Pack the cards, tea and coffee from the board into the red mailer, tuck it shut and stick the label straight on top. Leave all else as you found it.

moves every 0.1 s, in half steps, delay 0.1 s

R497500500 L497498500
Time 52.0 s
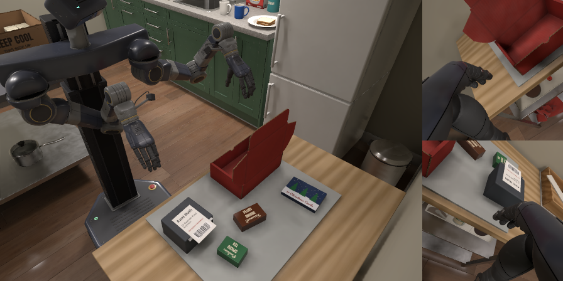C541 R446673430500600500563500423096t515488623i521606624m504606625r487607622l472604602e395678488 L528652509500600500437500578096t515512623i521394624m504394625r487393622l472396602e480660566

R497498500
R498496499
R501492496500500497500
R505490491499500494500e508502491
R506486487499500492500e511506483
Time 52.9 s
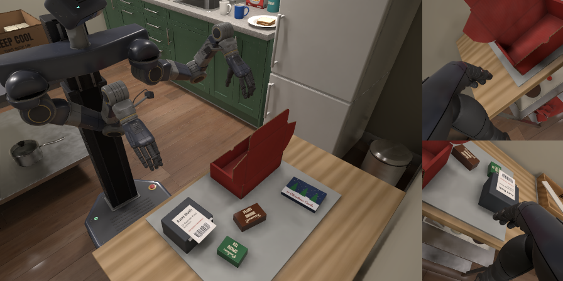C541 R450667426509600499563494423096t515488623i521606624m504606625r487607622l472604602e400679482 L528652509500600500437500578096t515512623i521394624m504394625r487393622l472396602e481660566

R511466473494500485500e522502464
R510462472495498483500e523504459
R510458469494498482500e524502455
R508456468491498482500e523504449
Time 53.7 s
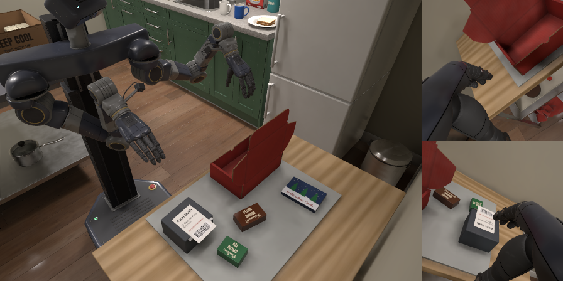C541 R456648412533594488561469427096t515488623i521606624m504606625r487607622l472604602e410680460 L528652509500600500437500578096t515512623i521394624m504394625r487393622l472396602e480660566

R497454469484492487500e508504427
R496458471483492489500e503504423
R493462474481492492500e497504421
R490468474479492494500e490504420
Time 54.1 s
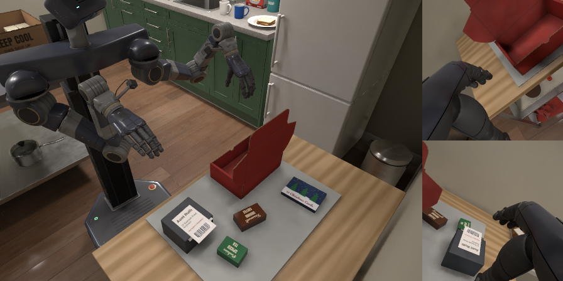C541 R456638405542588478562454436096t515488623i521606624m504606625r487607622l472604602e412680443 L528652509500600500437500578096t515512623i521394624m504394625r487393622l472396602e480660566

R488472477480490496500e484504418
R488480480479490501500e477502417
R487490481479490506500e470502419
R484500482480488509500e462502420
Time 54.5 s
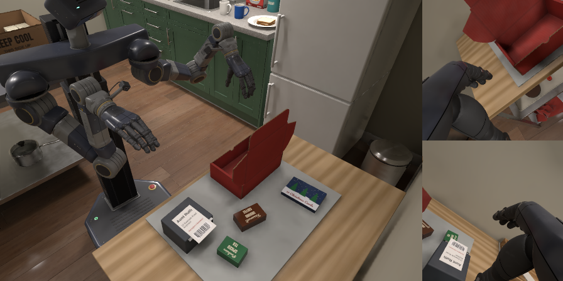C541 R455633399544583466566445449096t515488623i521606624m504606625r487607622l472604602e407681424 L528652509500600500437500578096t515512623i521394624m504394625r487393622l472396602e480660566

R480508484483488512500e455502422
R478516482483490515500e450500426
R477522481485490516500e443500428
R474524481487490516500e437496431
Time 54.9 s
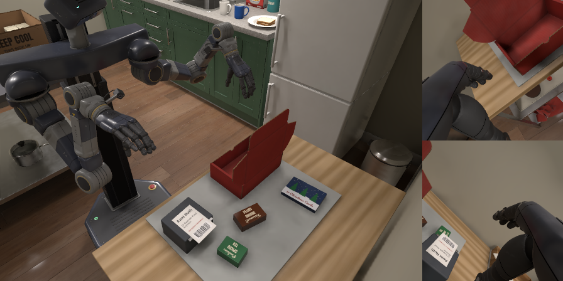C541 R451636395539582458576446463096t515488623i521606624m504606625r487607622l472604602e395681407 L528652509500600500437500578096t515512623i521394624m504394625r487393622l472396602e480660566

R469520478491492514500e435492437
R466518475494496511500e431490442
R463514475497498507500e426486445
R463512475498498506500e422484450
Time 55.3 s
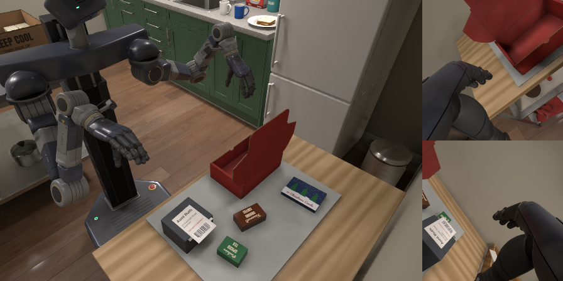C541 R444641390532583454582451471096t515488623i521606624m504606625r487607622l472604602e380679394 L528652509500600500437500578096t515512623i521394624m504394625r487393622l472396602e480660566

R461512476499498504500e420484456
R459514477502500504500e417482463
R457516480503500505500e416480470
R454522483505502507500e414482479
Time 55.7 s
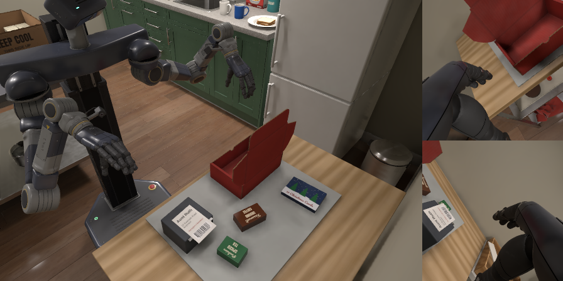C541 R436644384529584454584455471096t515488623i521606624m504606625r487607622l472604602e361675385 L528652509500600500437500578096t515512623i521394624m504394625r487393622l472396602e480660566

R453526485508502506500e413482486
R452530489511502509500e414482492
R451532494511504509500e418480500
R453534495514506509500e420482507
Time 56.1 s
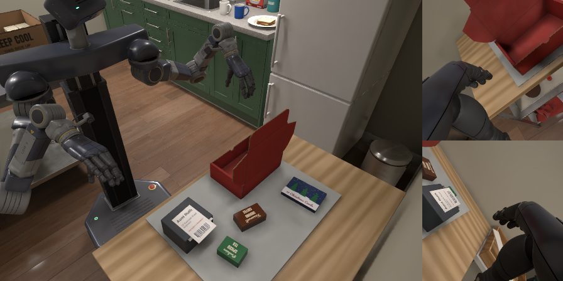C541 R425651382523588459587462467096t515488623i521606624m504606625r487607622l472604602e342671383 L528652509500600500437500578096t515512623i521394624m504394625r487393622l472396602e480660566

R453534498516506508500e424482511
R452534502516506508500e426482515
R452534505516506508500e431484519
R455532507516506505500e434486524
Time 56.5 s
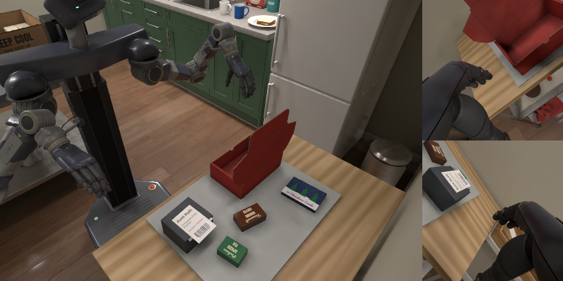C541 R415659382516594469587472459096t515488623i521606624m504606625r487607622l472604602e326667387 L528652509500600500437500578096t515512623i521394624m504394625r487393622l472396602e480660566

R458530507516508505500e441486525
R461528510516508505500e449484525
R463526511517506504500e455486527
R466522513517506504500e459488526
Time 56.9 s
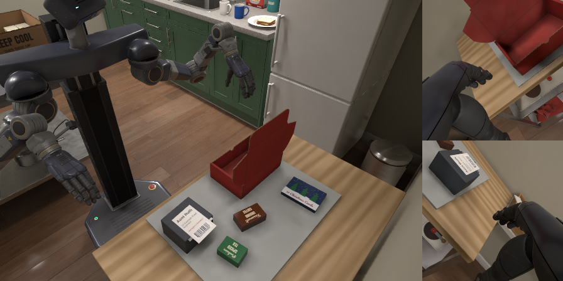C541 R406666384510598480585481451096t515488623i521606624m504606625r487607622l472604602e313664393 L528652509500600500437500578096t515512623i521394624m504394625r487393622l472396602e480660566

R470520512515508504500e465488521
R473518511513508503500e470490522
R477514512512506502500e474492520
R481510510509504502500e479492516
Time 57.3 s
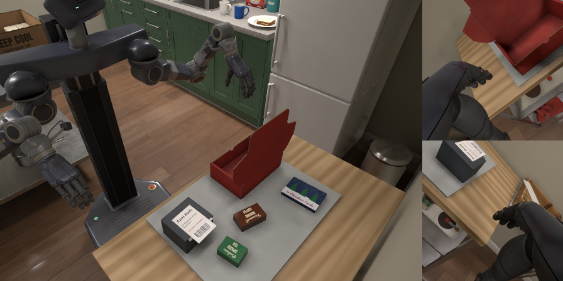C541 R399670387507599491583489445096t515488623i521606624m504606625r487607622l472604602e306662398 L528652509500600500437500578096t515512623i521394624m504394625r487393622l472396602e480660566

R484510507507504501500e485494516
R488508506506504499500e490496512
R492504504504502501500e493496505
R495500503e496496502
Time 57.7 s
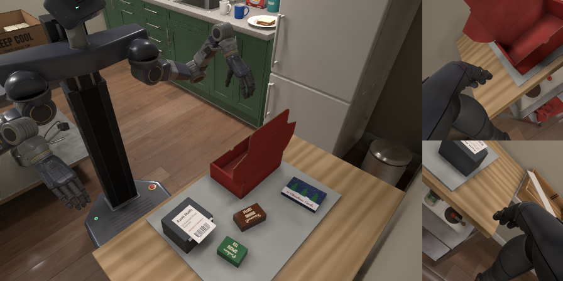C541 R397673389506600496581493442096t515488623i521606624m504606625r487607622l472604602e303661401 L528652509500600500437500578096t515512623i521394624m504394625r487393622l472396602e480660566

hold
hold
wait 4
R496498502
hold
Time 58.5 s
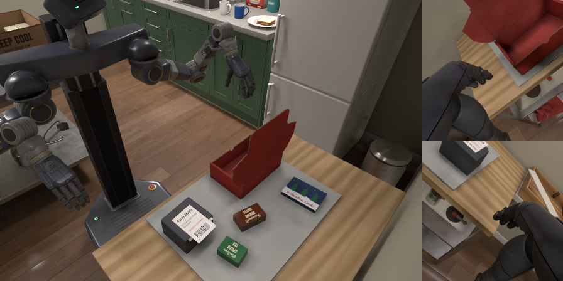C541 R396673389506600497581493442096t515488623i521606624m504606625r487607622l472604602e303661401 L528652509500600500437500578096t515512623i521394624m504394625r487393622l472396602e480660566

hold
R499500502
R499498502 L497496500
R499486502e500488500 L497486500e500488500
R497470500e499472502 L499470502e500472500
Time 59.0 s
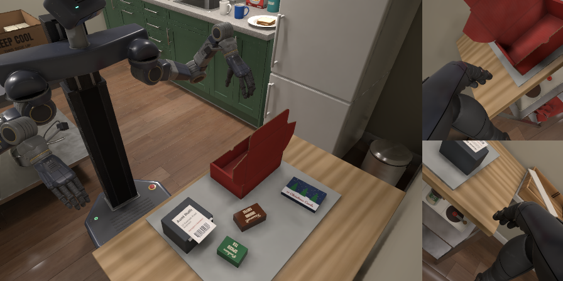C541 R396672389506600497581493442096t515488623i521606624m504606625r487607622l472604602e303660401 L528651509500600500437500578096t515512623i521394624m504394625r487393622l472396602e481658566

R497458500e500460500 L497456503e500460500
R499448502e501452496 L496448502e503452500
R499446502e501448493 L497446500e504448501
R497454500e500454497 L500452500e502454501
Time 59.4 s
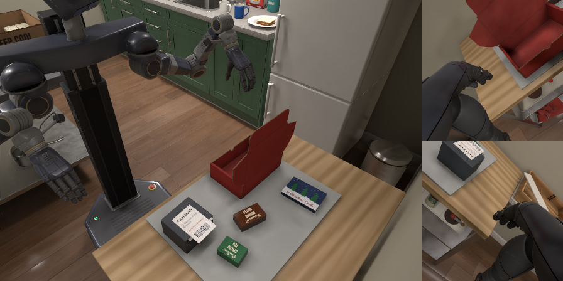C541 R396662389506600497581493442096t515488623i521606624m504606625r487607622l472604602e303649400 L527641509500600500437500578096t515512623i521394624m504394625r487393622l472396602e481648566

R497458500e500460500 L499458502e500460500
R497458500e499460502 L497460500e500460500
R499466502e498464506 L497464500e497464500
R499480502e497476510 L496478502e494476501
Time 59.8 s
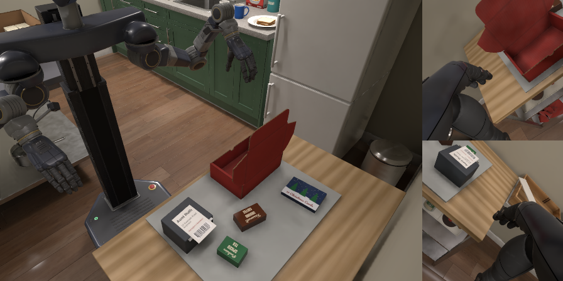C541 R396652389506600497581493442096t515488623i521606624m504606625r487607622l472604602e303640400 L528632509500600500437500578096t515512623i521394624m504394625r487393622l472396602e481639566

hold
L499500502
hold
hold
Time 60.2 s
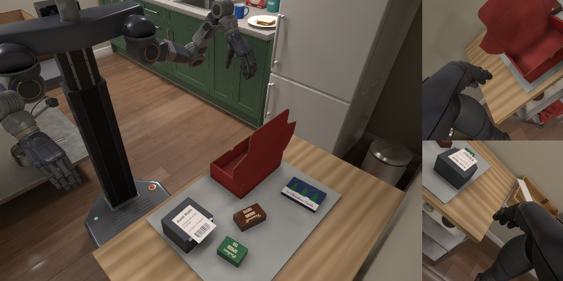C541 R396651389506600497581493442096t515488623i521606624m504606625r487607622l472604602e303639401 L528630509500600500437500578096t515512623i521394624m504394625r487393622l472396602e480638566

hold
B500502500
B502508498
B504518495
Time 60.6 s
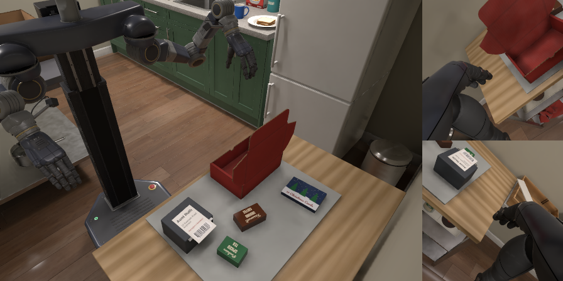C541 R396651389506600497581493442096t515488623i521606624m504606625r487607622l472604602e304639402 L528630509500600501437500578096t515512623i521394624m504394625r487393622l472396602e482638567

B507528492
B509537490
B511545488
B512552486
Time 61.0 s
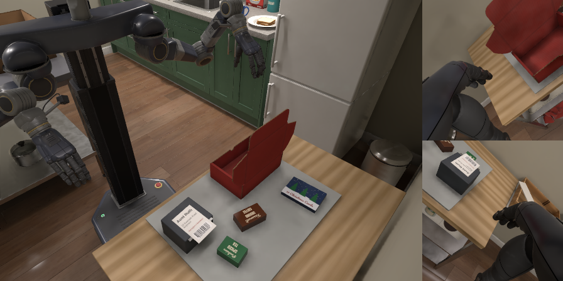C541 R406651395506600497580493440096t515488623i521606624m504606625r487607622l472604602e316639411 L541630511500600501439500579096t515512623i521394624m504394625r487393622l472396602e498638570

B513557485
B514560484
B515562483
B516563483
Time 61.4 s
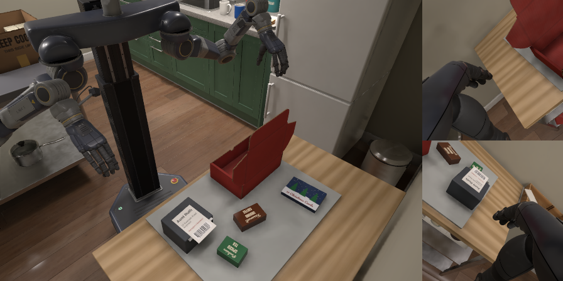C541 R426651406506600496577493436096t515488623i521606624m504606625r487607622l472604602e336639426 L566630515500600500443500582096t515512623i521394624m504394625r487393622l472396602e527638576

B516562484
B515560484
B513556485
L494496501 B511550486
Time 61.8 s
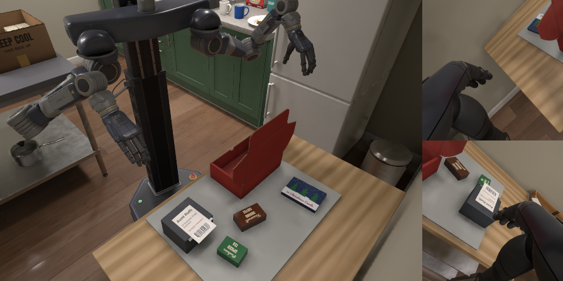C541 R447651415505600496573494432096t515488623i521606624m504606625r487607622l472604602e358639440 L593630518500600500447500585096t515512623i521394624m504394625r487393622l472396602e556638581

B510543488
B509536490
B506527493
B504517495
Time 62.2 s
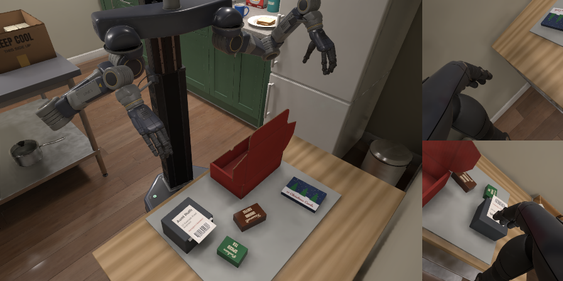C541 R461651422505600496571493430096t515488623i521606624m504606625r487607622l472604602e372639449 L610630519500600500450500587096t515512623i521394624m504394625r487393622l472396602e574638583

B502508498
hold
hold
hold
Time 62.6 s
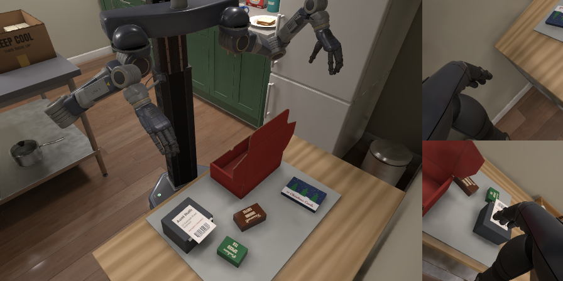C541 R463651422505600496571493429096t515488623i521606624m504606625r487607622l472604602e373639450 L613630519500600500451500587096t515512623i521394624m504394625r487393622l472396602e576638583

hold
hold
hold
hold
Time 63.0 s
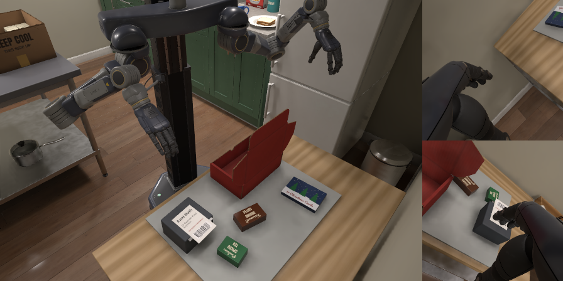C541 R464651422505600496571493429096t515488623i521606624m504606625r487607622l472604602e373639450 L613630519500600500451500587096t515512623i521394624m504394625r487393622l472396602e576638583

hold
L494506488500504500500
L490516471500510500500
L483528448500518500500
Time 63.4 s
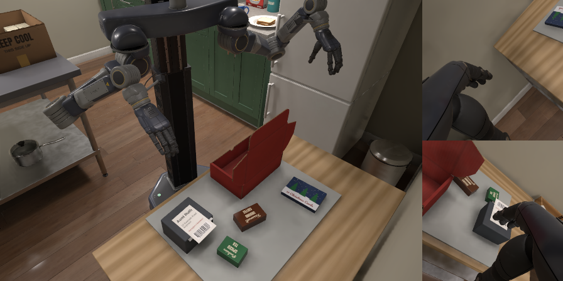C541 R464651423505600496571493429096t515488623i521606624m504606625r487607622l472604602e373639450 L612631517500600500453500588096t515512623i521394624m504394625r487393622l472396602e577639581

L477540427500524500500
L473546416500528500500
L474548412498530499500
L472548410498530499500e514520457
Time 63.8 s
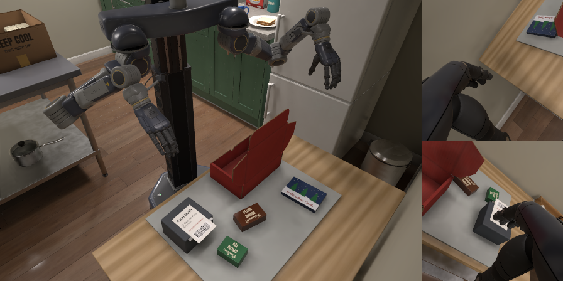C541 R464651422505600496571493429096t515488623i521606624m504606625r487607622l472604602e373639450 L608641500500600501470499596096t515512623i521394624m504394625r487393622l472396602e580645572

L471548412498528499500e514516454
L473550413500528500500e515516450
L472550410500530500500e514514447
L472548410498530499500
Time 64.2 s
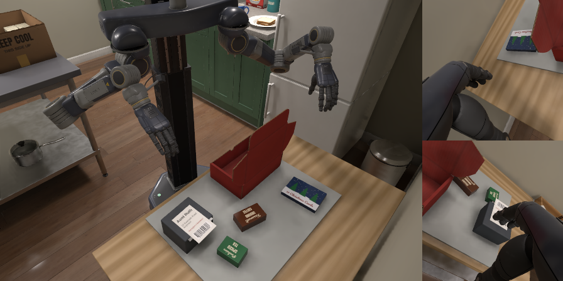C541 R464651423505600496571493429096t515488623i521606624m504606625r487607622l472604602e373639450 L602652480500600501493499600096t515512623i521394624m504394625r487393622l472396602e584648561

L472548410497530500500
L474550412497528500500
L474550412498528499500
L474550412500530500500
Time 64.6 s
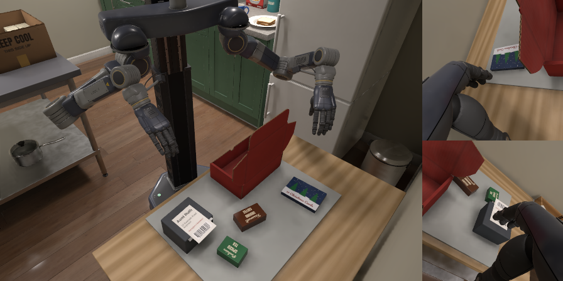C541 R464651422505600496571493429096t515488623i521606624m504606625r487607622l472604602e373639450 L596663459500600500516500599096t515512623i521394624m504394625r487393622l472396602e586650547

L474548412498530499500
L473548413498530499500e507490428
L473548413498530499500e503486423
L474548412497528500500e496488417
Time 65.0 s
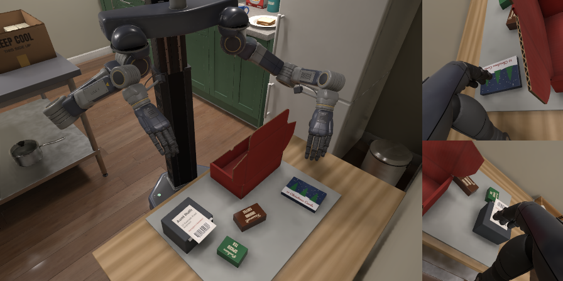C541 R464651422505600496571493429096t515488623i521606624m504606625r487607622l472604602e373639450 L591675439500600501539499592096t515512623i521394624m504394625r487393622l472396602e587648530

L474548412499528502500
L476546416500528500500
L478542423498526499500
L483530442498518499500
